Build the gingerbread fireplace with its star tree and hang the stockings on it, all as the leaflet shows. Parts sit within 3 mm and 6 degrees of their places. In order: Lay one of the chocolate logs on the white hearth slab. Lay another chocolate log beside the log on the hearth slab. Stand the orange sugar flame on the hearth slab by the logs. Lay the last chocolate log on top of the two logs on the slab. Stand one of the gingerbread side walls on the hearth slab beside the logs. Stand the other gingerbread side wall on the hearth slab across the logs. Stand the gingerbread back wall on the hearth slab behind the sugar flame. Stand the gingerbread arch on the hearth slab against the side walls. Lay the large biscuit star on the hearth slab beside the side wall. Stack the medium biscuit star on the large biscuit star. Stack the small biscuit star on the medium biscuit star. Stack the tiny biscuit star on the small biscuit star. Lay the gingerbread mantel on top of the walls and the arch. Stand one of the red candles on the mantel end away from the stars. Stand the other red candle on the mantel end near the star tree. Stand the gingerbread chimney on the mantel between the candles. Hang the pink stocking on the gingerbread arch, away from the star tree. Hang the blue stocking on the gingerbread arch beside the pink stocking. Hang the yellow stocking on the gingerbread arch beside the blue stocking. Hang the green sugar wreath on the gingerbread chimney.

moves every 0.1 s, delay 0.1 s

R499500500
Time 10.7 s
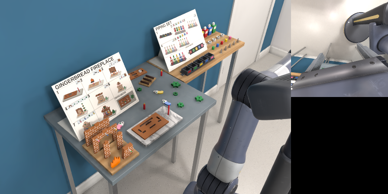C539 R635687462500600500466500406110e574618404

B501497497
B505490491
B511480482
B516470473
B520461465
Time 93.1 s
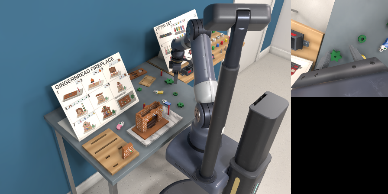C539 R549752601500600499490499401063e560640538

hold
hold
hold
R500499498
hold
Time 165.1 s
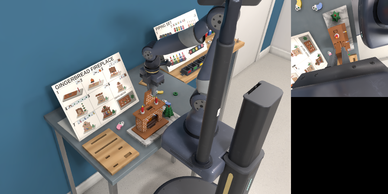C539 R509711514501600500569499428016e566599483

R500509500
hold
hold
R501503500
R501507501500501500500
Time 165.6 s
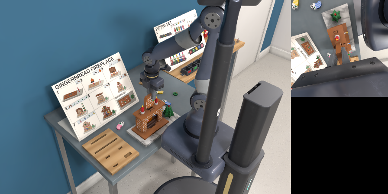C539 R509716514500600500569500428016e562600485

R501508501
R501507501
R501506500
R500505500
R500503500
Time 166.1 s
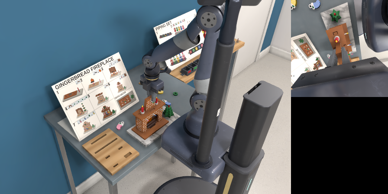C539 R509720514501600500568500427016e560600487

R501501500
hold
hold
R501501500500500500511
hold
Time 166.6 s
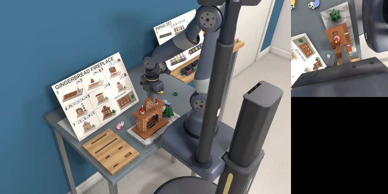C539 R509720514500600500569500427016e559600487

hold
hold
R500499501
hold
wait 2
R500494500
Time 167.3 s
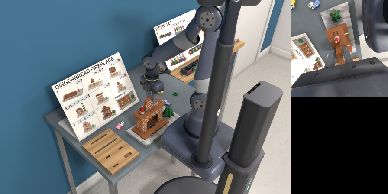C539 R509721514500600500569500427027e559600487

R500487500
R501481500
R501478500
R500476501
R500477500
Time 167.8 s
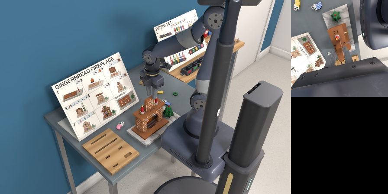C539 R509710514500600500569500427027e567599483

R501482500
R501488500
R500493501
hold
hold
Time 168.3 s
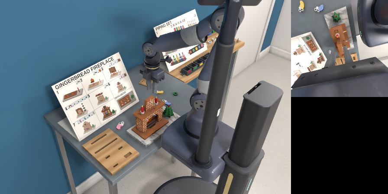C539 R509704514500600500569500427027e571600480

hold
B497498500
B487492500
B474485500
B462478500
B455473500
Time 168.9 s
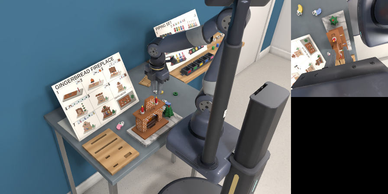C539 R517705512501600500569500427027e577600479

B452471500
B453472500
B458475500
B468481500
B481488500
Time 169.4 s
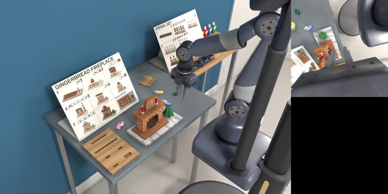C539 R545704504500600500569500427027e605600471

B493494500
B500489500
B501476500
B500460500
B500449500
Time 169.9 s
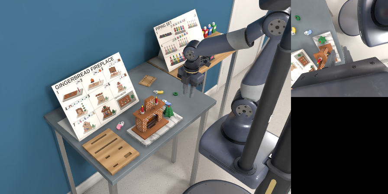C539 R553705508501600500569500427027e614600473

B500443500
B500444500
B500450500
B501460500
B500474500
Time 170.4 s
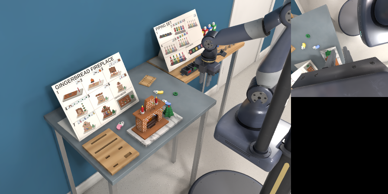C539 R575704529500600500569500427027e634600493

B500489500
hold
hold
hold
hold
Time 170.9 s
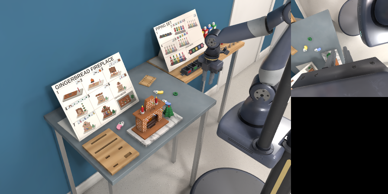C539 R577705531500600500569500427027e639600498

R492502501500499500500
R481505501
R468508502500498500500
R459510503500497500516
R452512503500496500500
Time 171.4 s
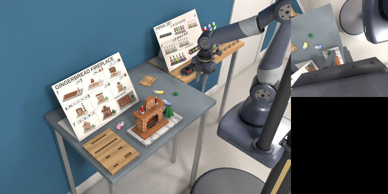C539 R565708532501600500571500429029e626600504

R449513503500496501500
R447513503500496501500
R448513504500496501500
R448513504500496501500
R447513503500496501500
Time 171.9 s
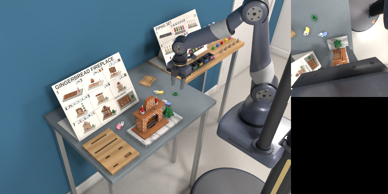C539 R539714534501600500575500434043e605605511

R448514501500496501500
R449516500500497501500
R449517498500497501500
R450518496500497501500
R451520494500497501500
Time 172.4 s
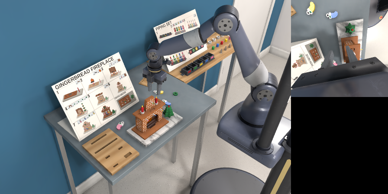C539 R510723534500600500580500440043e581618515

R452522491500498500500
R455524488500498501500
R457527485500498501500
R461529480500497501500
R465531477
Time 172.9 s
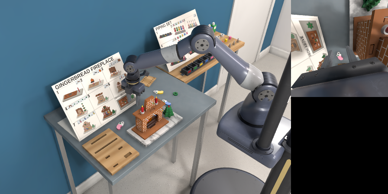C539 R485737528501600500582499443043e561638514

R470530477500498501500
R476527479500498501500
R483519484
R490512489
R496505495
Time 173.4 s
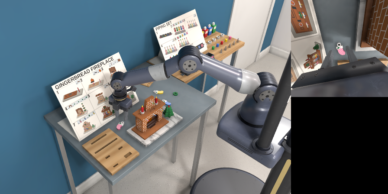C539 R471751518500600500584500446043e549659509

hold
hold
hold
R501499500500499500500
hold
R502502501
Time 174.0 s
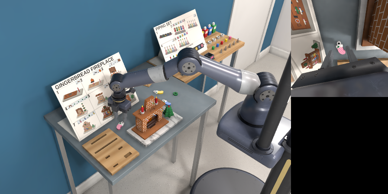C539 R470752517500600500584500446043e548661509

R502508501500501500500
R502514501
R501517501
R501516501
R502512500
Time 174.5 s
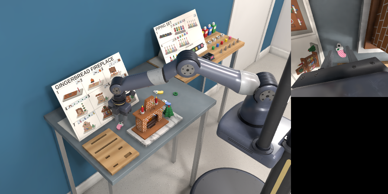C539 R470759517500600500584500446043e546666509

R502507500
hold
hold
R501499500500500501479
hold
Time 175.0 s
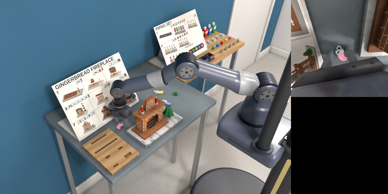C539 R470762517500600500584500446043e546667509

hold
hold
hold
hold
hold
hold
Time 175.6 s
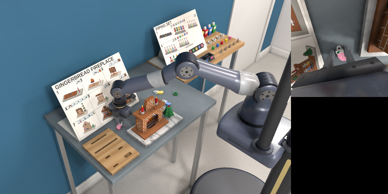C539 R470762517500600500584500446026e546666509

hold
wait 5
R502498499
hold
hold
hold
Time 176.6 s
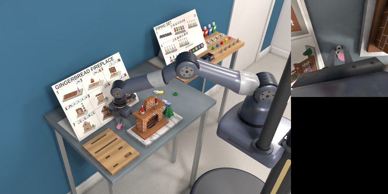C539 R470762517500600500584501446026e546666509

R501489500501500500500
R501479501503500500500
R501468502509499500500
R502463502516497500500
R504465496520496500500
R507474488522495499500
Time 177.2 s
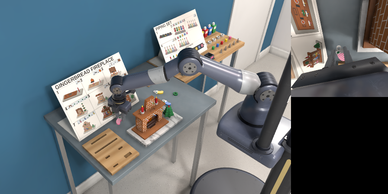C539 R470748518499599517585509449026e549657502

R511485477524492498500
R514493467526490498500
R516496460528488498500
R516496458530486500500
R518495462531484501500
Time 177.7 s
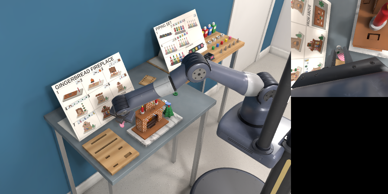C539 R476742502495580560593525473026e552655479

R521494467531483502500
R526493476530483502500
R531493484530482502500
R535492493530480500500
R538492500530478498500
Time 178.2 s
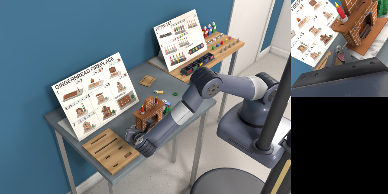C539 R488739488472540587594531517026e558656463

R540493505527477497500
R538494506523478496500
R531496506518481495500
R521498507512485496500
R509501509507491497500
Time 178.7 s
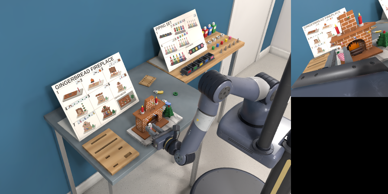C539 R508736489435502576576504564026e564653455

R499502510503496498500
R497502507
hold
hold
hold
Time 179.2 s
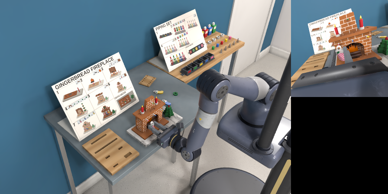C539 R508737492431500572572500569026e563654457

hold
hold
R500499501
hold
R500500501
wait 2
R497499504500500501500
R494498507500501502500
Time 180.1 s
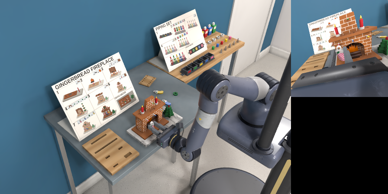C539 R507737492431500572572500569026e562654458

R493498507
R494499506
R495500507
R495500507
R495500507
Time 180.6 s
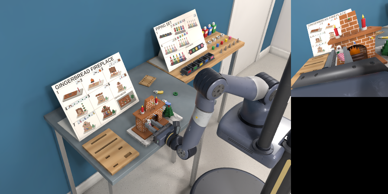C539 R504737496432499573573501568026e560655460

R496501505
R498501503
hold
hold
hold
R501499500500500500510
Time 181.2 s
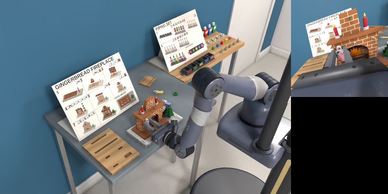C539 R502737497432499573573501568026e559655462

hold
hold
R501500501
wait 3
R506499495
R512497490499501501500
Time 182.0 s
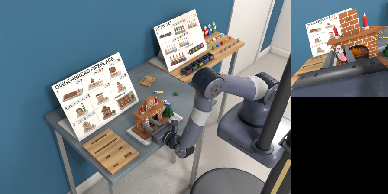C539 R503737497432499573573501568036e559655462

R514490490496504503500
R514483495493507505500
R517476499488512508500
R520472504484516510507
R523474514482521510500
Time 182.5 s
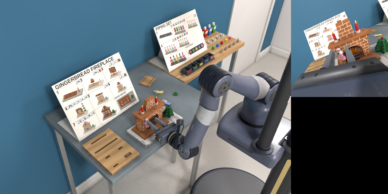C539 R511729494442504581581517557036e567644459

R525480526481525509500
R527488536482528508500
R529493541483530508500
R529495541484530509500
R527496539485530509500
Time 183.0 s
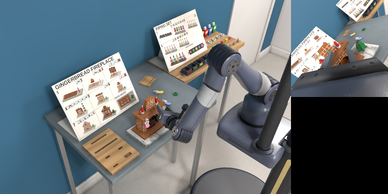C539 R525721510484527595590543503043e572630473

R525497537485531509500
R522497535486531510500
R518498534486531511500
R513500532487530512500
R507501531488530513500
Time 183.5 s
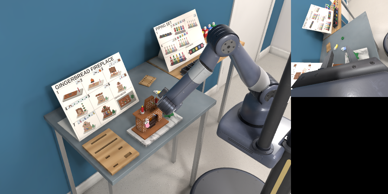C539 R536720527525551582568551448043e573624488

R503503531489531513500
R500506530489530513500
R498510529488530513500
R496516528488531513500
R494522525488531511500
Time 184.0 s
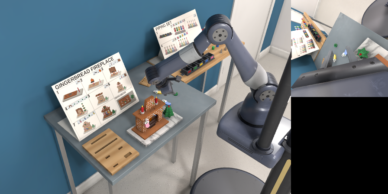C539 R537723544547575546514546412043e573623508

R493528522487531510500
R492531521487531510500
R491533520487531509500
R490533519487530509500
R490530518488527508500
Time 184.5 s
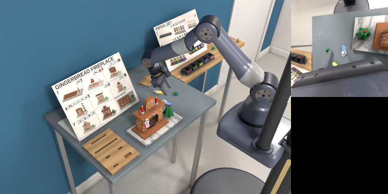C539 R533739556545590498453521414043e568635530

R491525516490524507500
R494519512492518506500
R497512508495511504500
R499505504498505502500
hold
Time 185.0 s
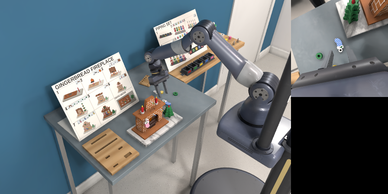C539 R528751564527591468422501437043e568646545

hold
R501499499
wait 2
R501499499
hold
R502499499
R502499499
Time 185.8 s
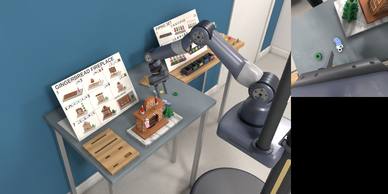C539 R528752564526591467422500438043e568646545

hold
hold
R503505498500501500500
R505511496
R507515494500501500500
R507516493
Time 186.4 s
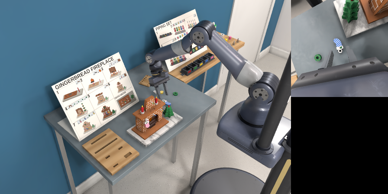C539 R529755563526591467421500439043e567648545

R506514494
R504510496
hold
R502501499
R502499500500500501479
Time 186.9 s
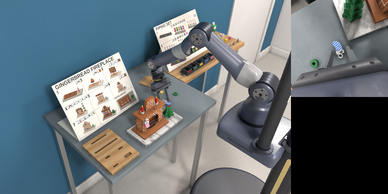C539 R531761561526591467421500439043e566649546

R501499500
R501499500
hold
hold
hold
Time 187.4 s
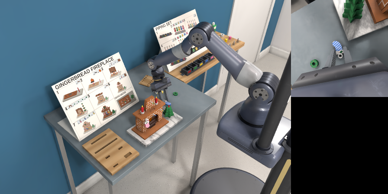C539 R531761561525591467421500439026e566649546

R501499500500500500495
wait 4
R502491498501500499500
R503481496503500498500
R506470491509501496500
R510464486516501493500
R512459482521501493500
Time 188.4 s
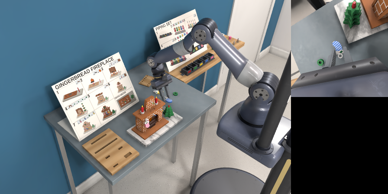C539 R533749557531593479421513441026e569638538

R513457481524501494500
R512459481525500496500
R510463481525499499500
R508471482524499501500
R507477482524499502500
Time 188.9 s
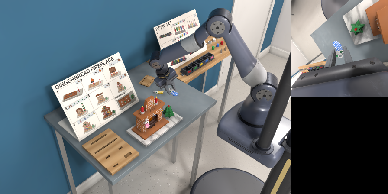C539 R538731547536592518422540452026e576623520

R506484482523497503500
R505489483522496505500
R503494483521495506500
R501496482520494508500
R500497481518492509500
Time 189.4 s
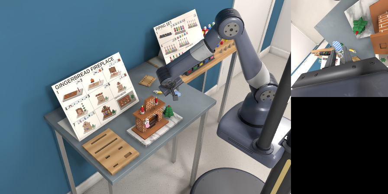C539 R540724538527578556421551467026e581616504

R499497479517491511500
R498498478515489512500
R497499477513488513500
R495500475511487515500
R494500474508486515500
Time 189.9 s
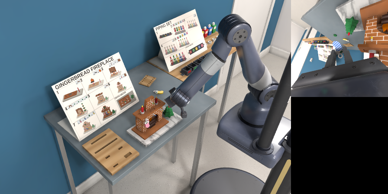C539 R537723524494559581417542464026e583616487

R494501473506485515500
R493502472504485516500
R491505471501486516500
R488509471498486515500
R482517471496487515500
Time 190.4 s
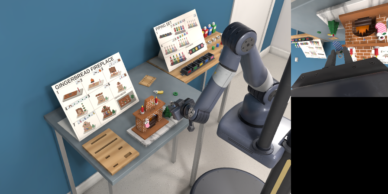C539 R532726508457546577420520443026e583619475

R477524472495489514500
R476525477495492511500
R479521486495494508500
R483515496496496505500
R488508504498498502500
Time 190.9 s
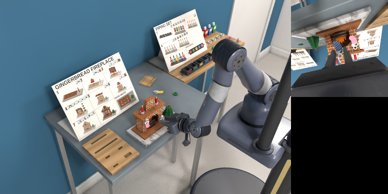C539 R520737498438542566427501432026e574630468

R493503505
hold
hold
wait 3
R501499502
hold
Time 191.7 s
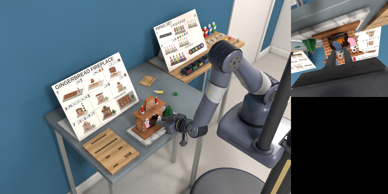C539 R518738500438542566428500431026e572631469

hold
hold
R496500503
R492500506
R492500508
R494500507
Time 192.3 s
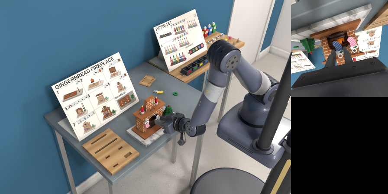C539 R516738501438542566427501431026e571631471

R494500506
R494500507
R495500507
R496501506
hold
